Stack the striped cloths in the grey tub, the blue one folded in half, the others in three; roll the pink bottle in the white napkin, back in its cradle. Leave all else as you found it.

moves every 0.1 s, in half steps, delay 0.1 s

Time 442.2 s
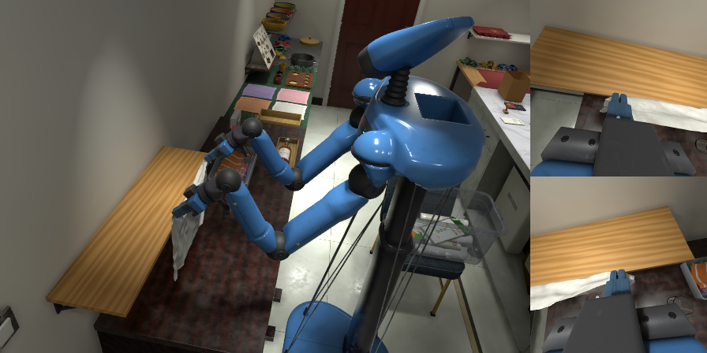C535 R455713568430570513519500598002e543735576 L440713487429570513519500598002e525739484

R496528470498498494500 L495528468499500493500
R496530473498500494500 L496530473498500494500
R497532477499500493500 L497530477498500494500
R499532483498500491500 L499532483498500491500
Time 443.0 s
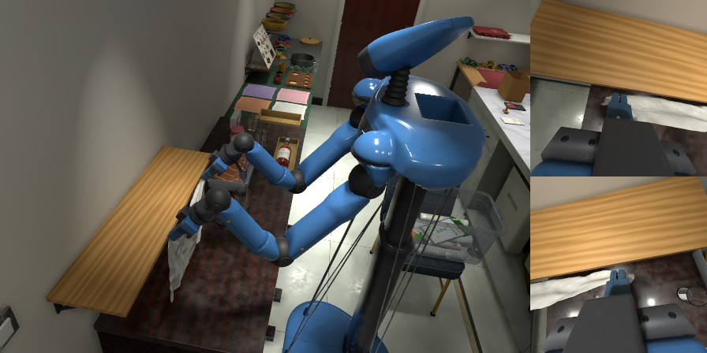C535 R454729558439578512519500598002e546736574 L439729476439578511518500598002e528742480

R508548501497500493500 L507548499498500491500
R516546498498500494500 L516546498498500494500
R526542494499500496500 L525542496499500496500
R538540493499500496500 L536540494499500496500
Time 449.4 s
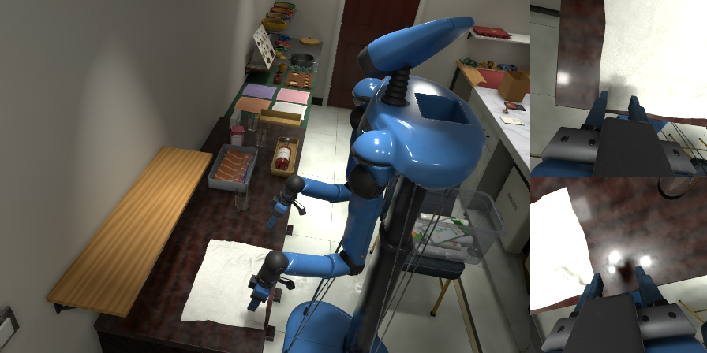C535 R524792577465593505528506596060e614764601 L506794470472596505518500598040e592764494

R497482587500516503500 L491490546
R502486586498518501504 L494494543500502503500
R503486587497520500500 L495494542500502503500
R507486589497522500504 L498494545500502503500
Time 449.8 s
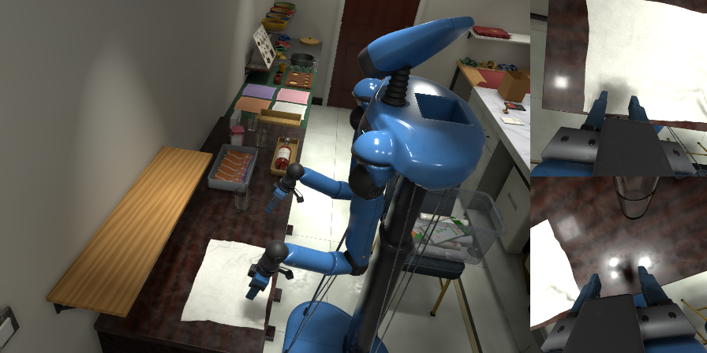C535 R523788599464593508542509590068e619763599 L504792481469595505519501598040e596763494

R510488592497524500500 L499496547500504503500
R514490594497524500505 L501498546500506503500
R515488596497526500500 L503498546498506501500
R516488597497528500504 L502496547498506501500
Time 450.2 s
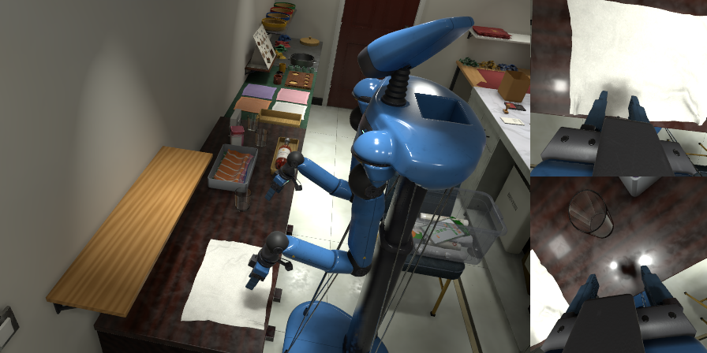C535 R526786617465593511556511582077e618763596 L504792490467594505522502598040e598763493

R519490597496528498500 L502496547498508501500
R519494597496528498504 L503496546498508501500
R519494597496530498500 L505498547498506501500
R521494596496530498504 L505498547498506501500
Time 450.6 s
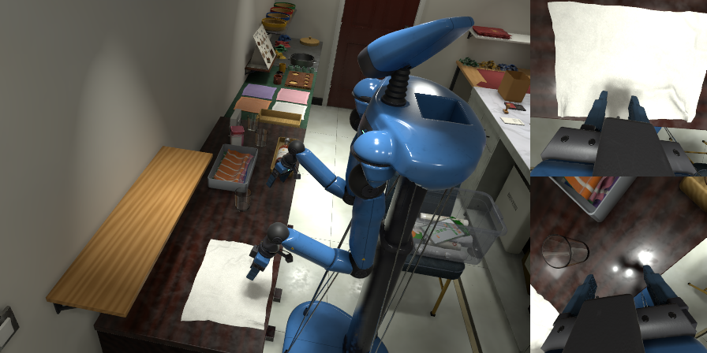C535 R530783641469594515574513566085e610764596 L505791502467594505527504596040e599763490

R521494593497528500500 L505498545498508501500
R520496592496526498505 L505498545498508501500
R517496589494526499500 L505498545500506500500
R516498584494526499500 L505498545500506500500
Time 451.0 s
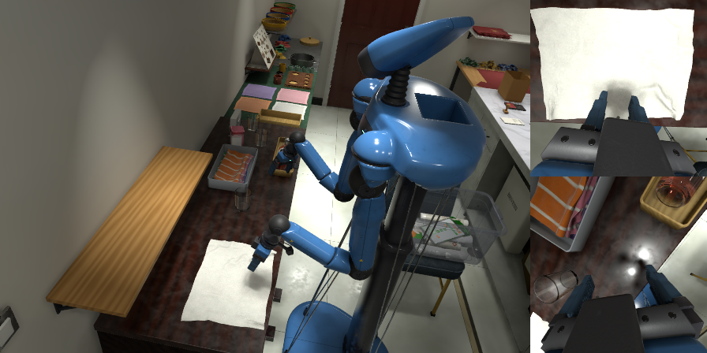C535 R534782659473595517585515551094e604764600 L506791511466594506532506595040e598763489

R516500584496524498500 L505498545498506501500
R516500584495522497500 L504498543497506500500
R517498586493524495500 L505498545499506498500
R519498587493524495500 L506498546499506498500
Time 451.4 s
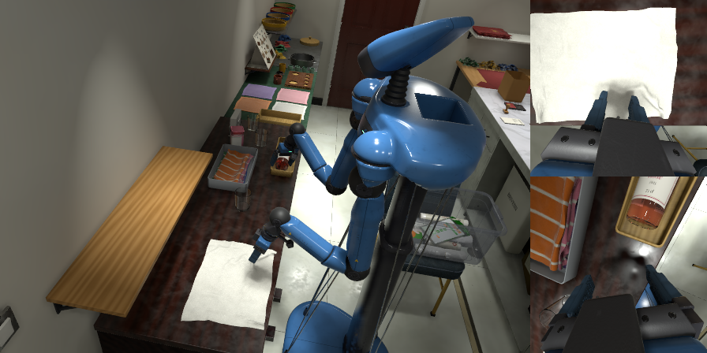C535 R538782680478596517594516531094e594762614 L507790522466594506536507593040e595763488

R520500586492524493500 L507500548499508498500
R520500586491524492500 L509500547499508498500
R519500585489524493500 L509498547497506500500
R519500585489524493500 L507498548497506500500
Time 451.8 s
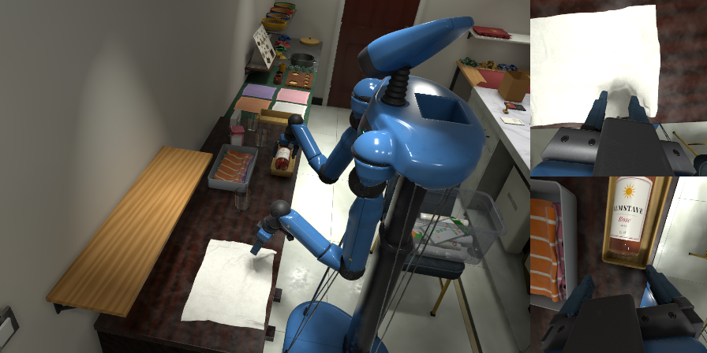C535 R542783697485598514598513515094e589758625 L508790531467594506541508591040e592764489

R519500582491522492500 L508498545499506498500
R518500577491520492500 L508498542499506498500
R516500572491520492500 L508500539499506498500
R514498566491518492500 L506498536499506498500
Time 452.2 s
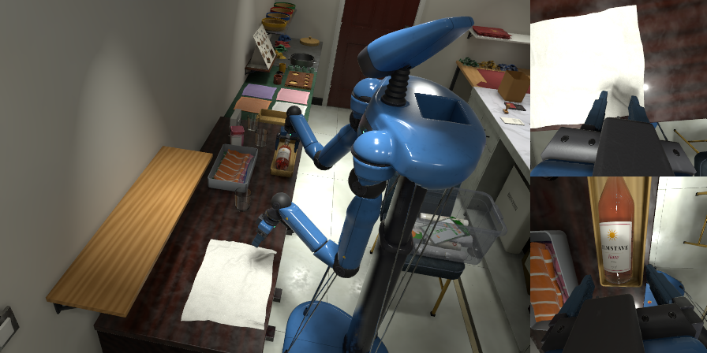C535 R546783717494600506600506496094e583748645 L510790542469595506545510589040e586764492

R513498558492516493500 L505498532499506498500
R513500551493516495500 L507500528499504498500
R510500541496512495500 L506498523
R508498532498508497500 L504498517500502500500
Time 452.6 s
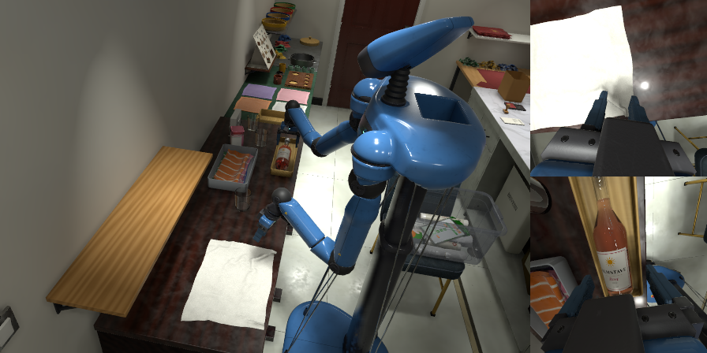C535 R548783729499600501599501484094e581738656 L511790549469595506548510587040e583764495

R504498517499504498500 L502500509
R501498504500502500500
hold
hold
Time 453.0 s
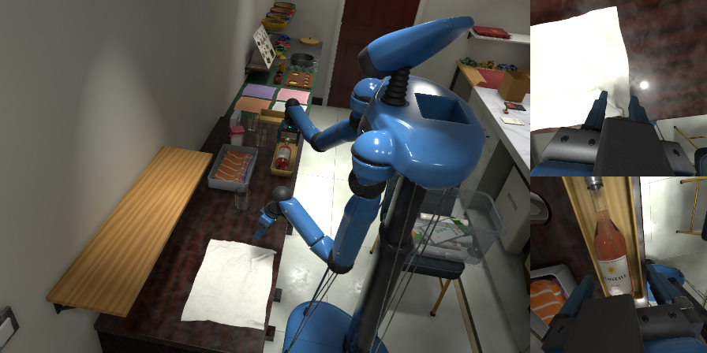C535 R549783731500600500598500482094e580736658 L511790550470595506549510587040e583764495

hold
hold
R496508498
R493518495500498500496
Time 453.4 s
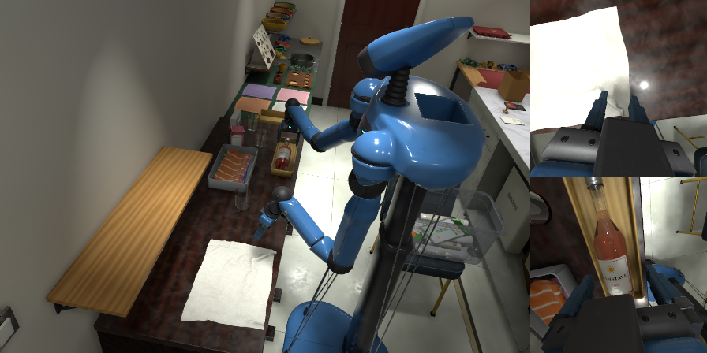C535 R549783731500600500598500482094e580736658 L511790550470595506549510587040e583764495

R491524492
R491526492499498498494
R492528493
R495526494500498500497
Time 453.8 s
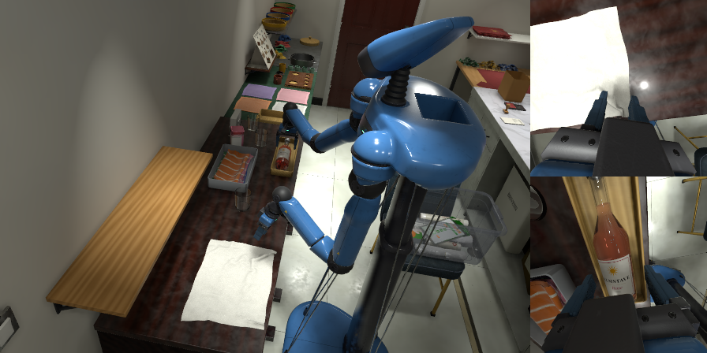C535 R547789729500600500599500483088e580737657 L511790550470595506549510587040e583764495

R498528494
R498526497
R499526498
R499524498500500500496
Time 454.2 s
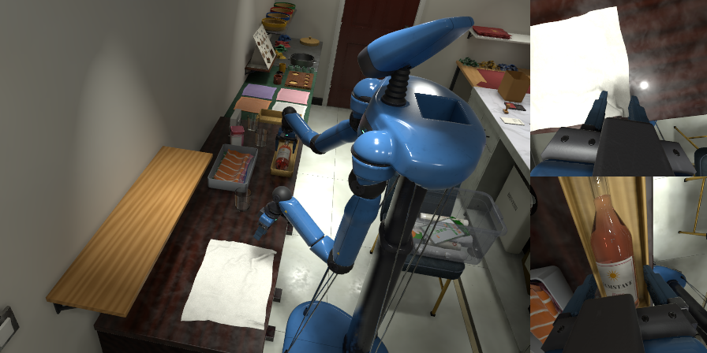C535 R546795728500600500599500484086e579738656 L511790550470595506549510587040e583764495

R499520498
R500514500
R500508500
hold
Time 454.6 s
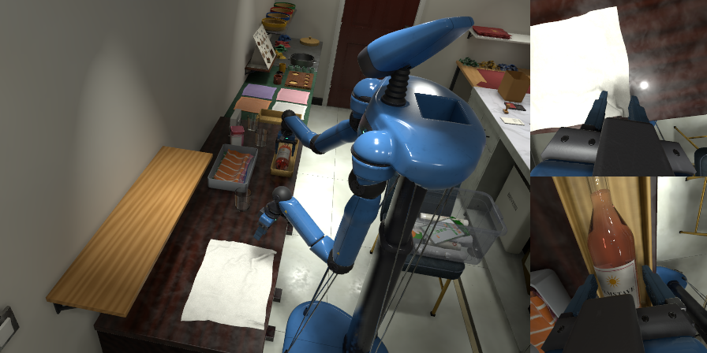C535 R546799728500600500599500484082e579738656 L511790550470595506549510587040e583764495

hold
R502500499
R500504500
R500508500
R500510500
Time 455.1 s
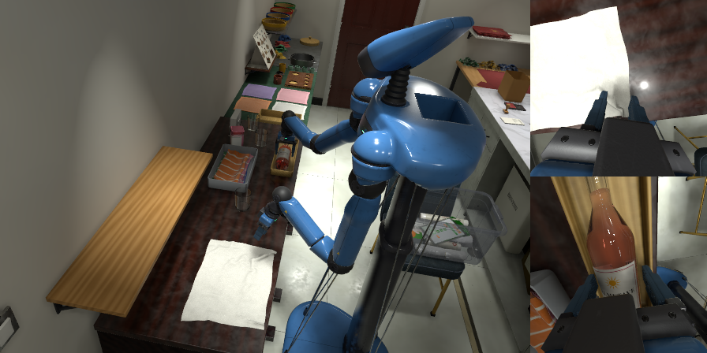C535 R546800728500600500599500484082e579738656 L511790550470595506549510587040e583764495

R500512500501500502500
R500510500
R499510498
R499510498
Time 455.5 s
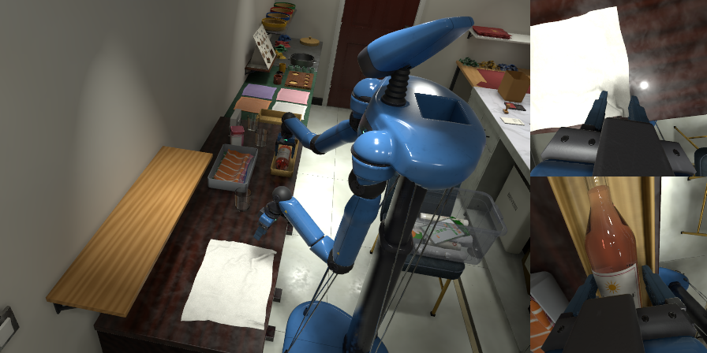C535 R546803728500600500599500484082e579738656 L511790550470595506549510587040e583764495

R500510500
R500512500
R500510500
R500506500
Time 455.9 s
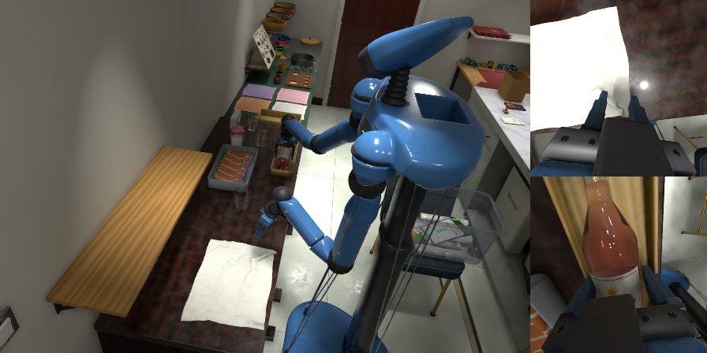C535 R546805728500600500599500484082e579738656 L511790550470595506549510587040e583764495

hold
R500500500
R500500500500502500500
hold
R500500500500500500460
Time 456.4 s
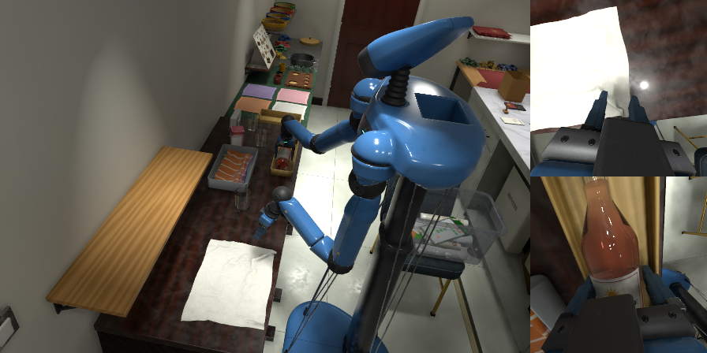C535 R546806728500600500599500483082e579738656 L511790550470595506549510587040e583764495

R500498500500500500460
R497498500500500500460
hold
R500500500500500500460
R500500500500500500490
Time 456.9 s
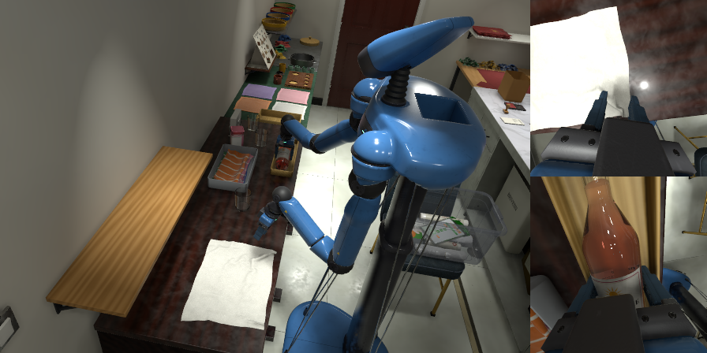C535 R545806728500600500599500483075e579737656 L511790550470595506549510587040e583764495

R500500500500500500490
R500500500500500500490
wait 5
R502492499
R502482499
R500468500
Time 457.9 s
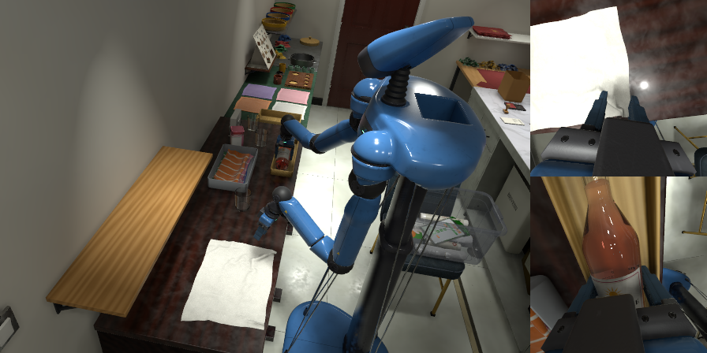C535 R545806728500600500599500483075e579738656 L511790550470595506549510587040e583764495

R500456503
R500452500
R500446497
R500448497
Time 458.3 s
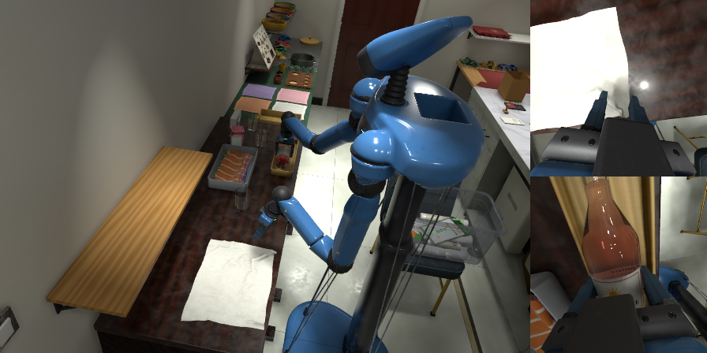C535 R545800728500600500599500483075e579738656 L511790550470595506549510587040e583764495

R500458500
R502468499
R502472499
hold
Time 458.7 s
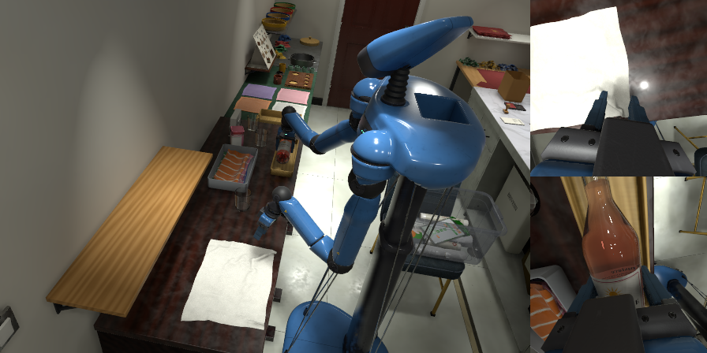C535 R545793728500600500599500483075e579738656 L511790550470595506549510587040e583764495

R500486497
hold
hold
hold
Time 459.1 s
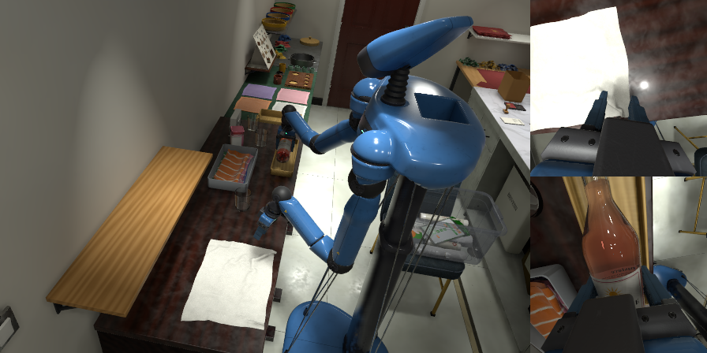C535 R545792728500600500599500483075e579738656 L511790550470595506549510587040e583764495

hold
R502488496
hold
R502488496
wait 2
R499480486503496500500
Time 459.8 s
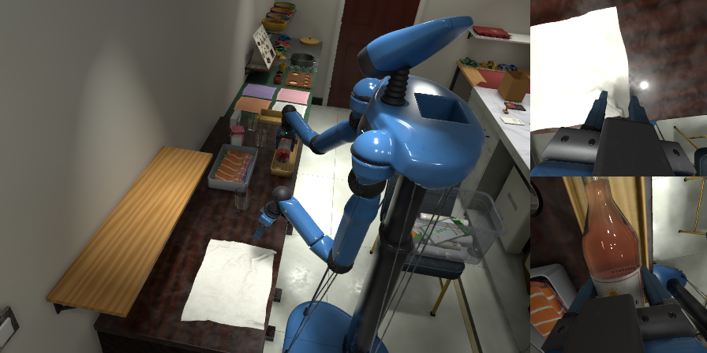C535 R545791728500600500599500483075e579738656 L511790550470595506549510587040e583764495

R497470474504494499500
R495464465507492499500
R494460461507490499500
R496460457506490498500
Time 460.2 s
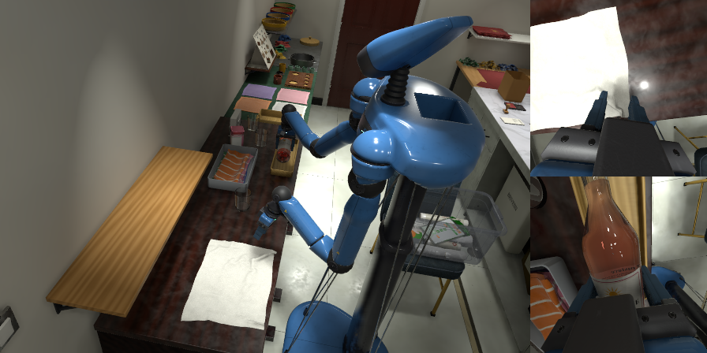C535 R545787723500600504599500488075e580743649 L511790550470595506549510587040e583764495

R493462457507490499500
R492468455506488501500
R493476452506486501500
R493482449506486501500
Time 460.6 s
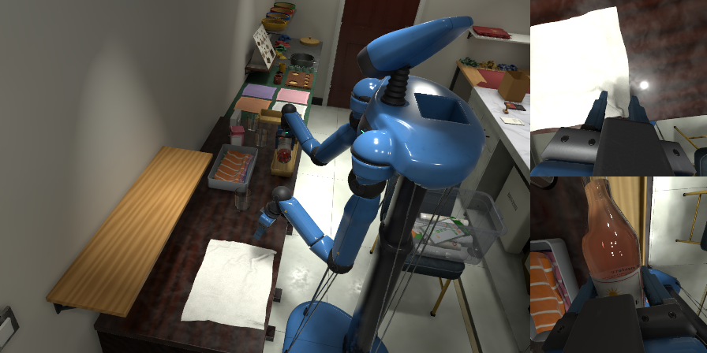C535 R543782715500600508600500496075e581747643 L511790550470595506549510587040e583764495

R493486447506486501500
R491488443507482502500
R491488438507480502500
R490488433504478502500
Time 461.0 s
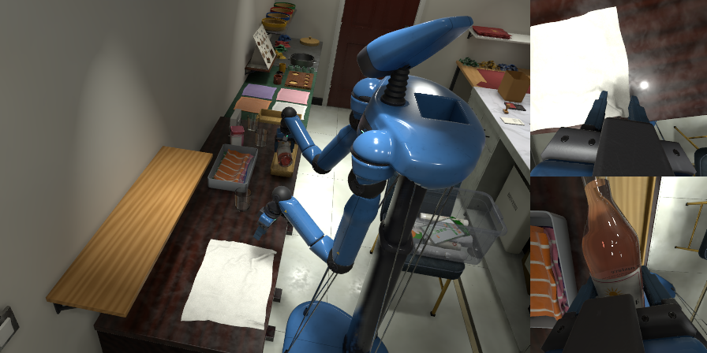C535 R541780704498599513600501508075e583753634 L511790550470595506549510587040e583764495

R489488432504478502500
R488490428505476503500
R488490425507474502500
R488490425507474502500
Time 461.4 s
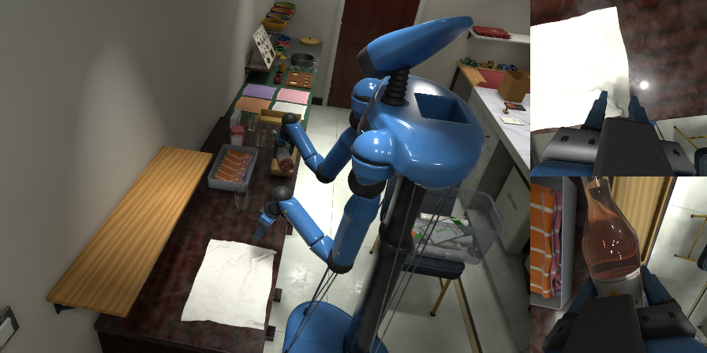C535 R539780689494599516597502526075e586758623 L511790550470595506549510587040e583764495

R488490425505474503500
R488490425505474503500
R488490425505474503500
R488490425505474503500
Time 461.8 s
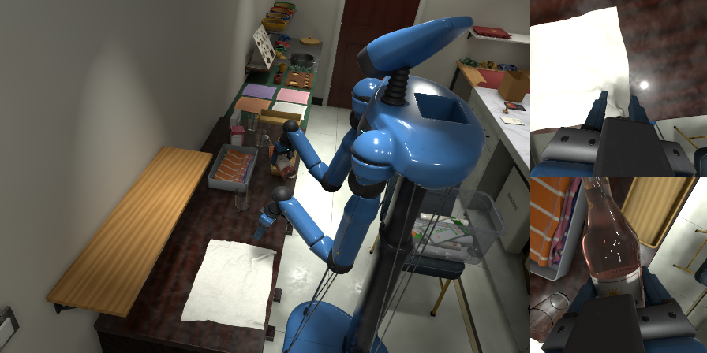C535 R536780670488597519588502548075e594762610 L511790550470595506549510587040e583764495

R488490428505474503500
R489492432505476503500
R492492435505478503500
R493490439505478503500
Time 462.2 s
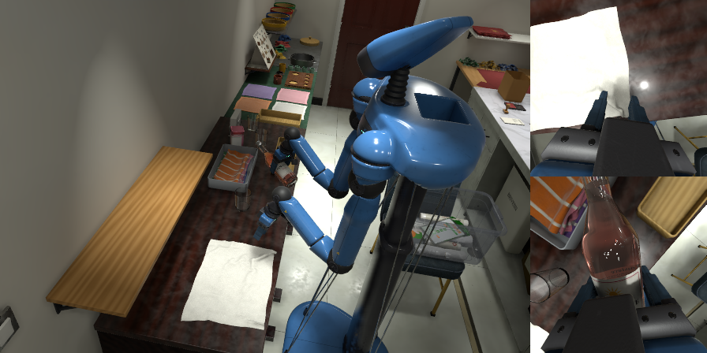C535 R533779657482596520578502562075e599763604 L511790550470595506549510587040e583764495

R491490443504480502500
R493492449502482503500
R493492457502484503500
R497492464504488502500
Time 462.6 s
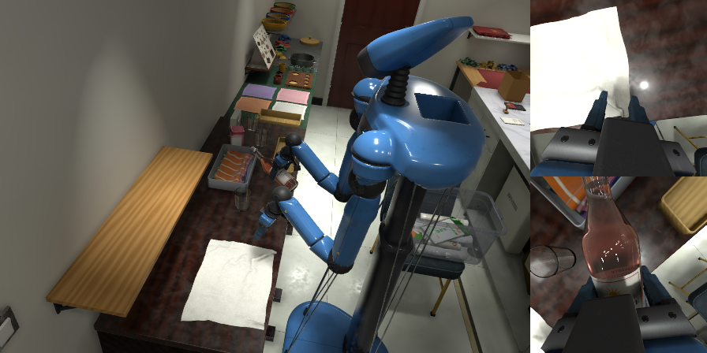C535 R531779645478596520568501574075e604764599 L511790550470595506549510587040e583764495

R498490471503490500500
R499492483
hold
hold
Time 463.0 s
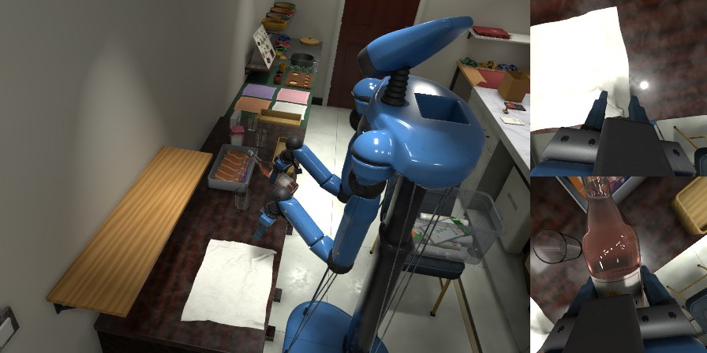C535 R530779639476595519562500578075e607764598 L511790550470595506549510587040e583764495

R502490499501500502500
R503490498
B501506506
B503517517
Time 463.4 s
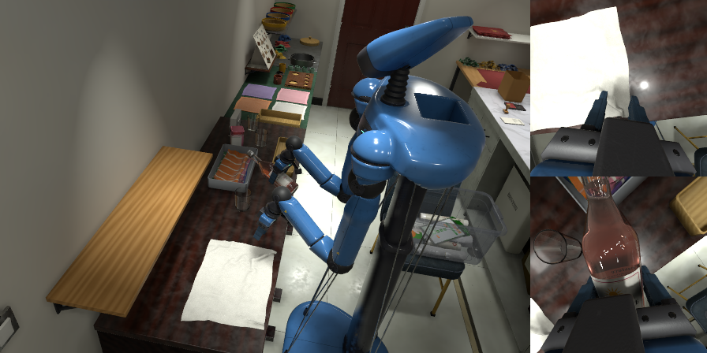C535 R530779639476595519562500578075e607764598 L511790550470595506548510587040e583764495

B504529528
B505539538
B506548547
B507555555
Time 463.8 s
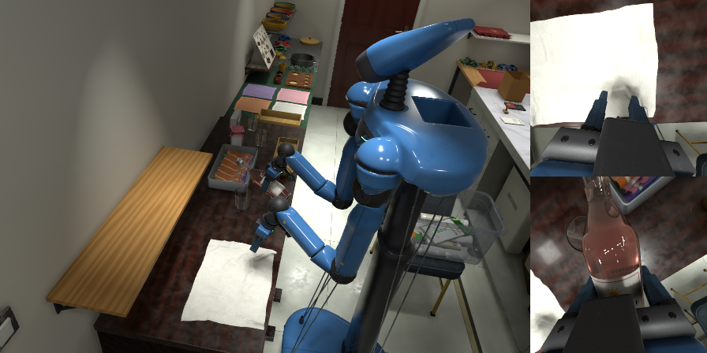C535 R514780613474595516552500585075e595764580 L506790522469595502538511592040e584764475

R502488493501500502500 B507560559
B506561561
B506561560
B506558559
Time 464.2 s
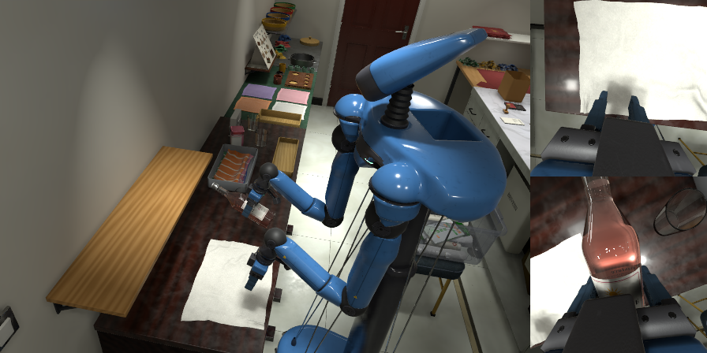C535 R497779571471595512538500593075e584764557 L504790480469595497523510597040e587764452

B506554555
B505548548
B505540539
B504529530
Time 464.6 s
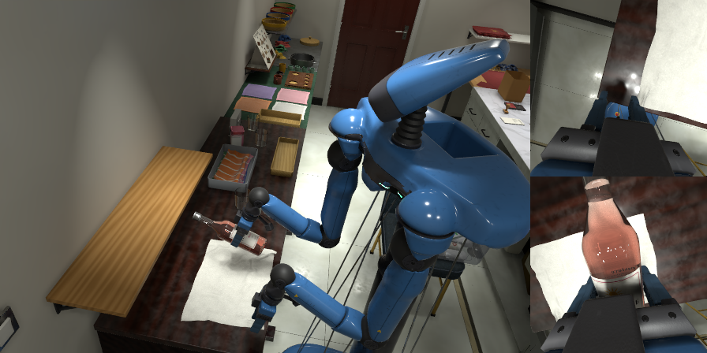C535 R488779529470595507523500597075e576764528 L509790440470595493507510599040e597764425

B503517519
B501507508
hold
hold
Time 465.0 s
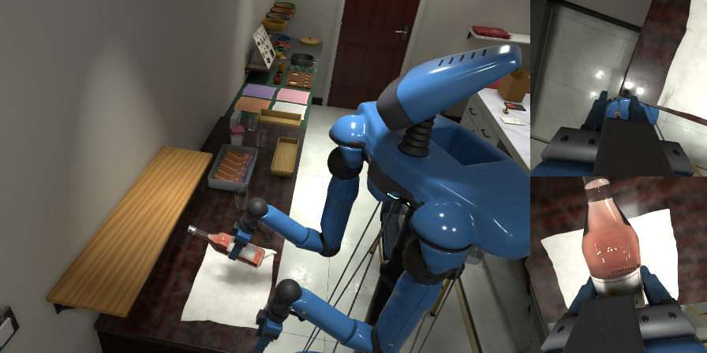C535 R487779516469595506518500598075e574764517 L512790429470595491502510600040e601764415

hold
hold
hold
hold
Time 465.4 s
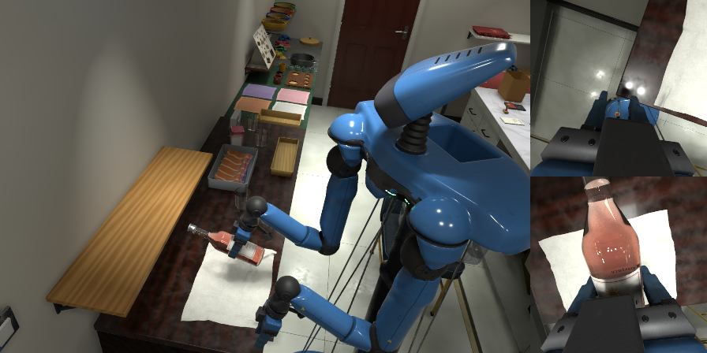C535 R487779517469595505518500598075e574764517 L512790430470595491502510599040e601764415

hold
hold
hold
R507502499500500497500
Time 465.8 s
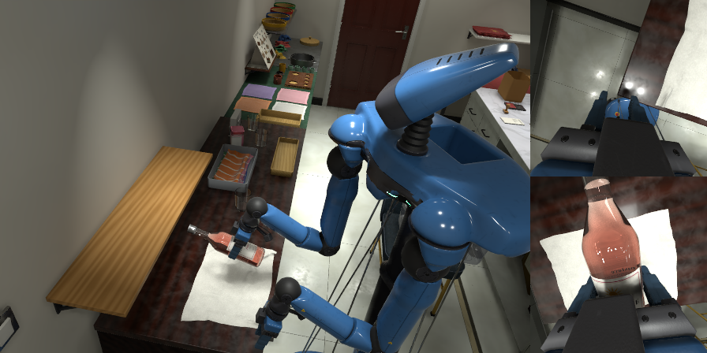C535 R487779517469595505518500598075e574764517 L512790430470595491502510599040e601764415

R513514497499498493500
R517524496498496491500
R519528498497498490500
R520530499498498488500
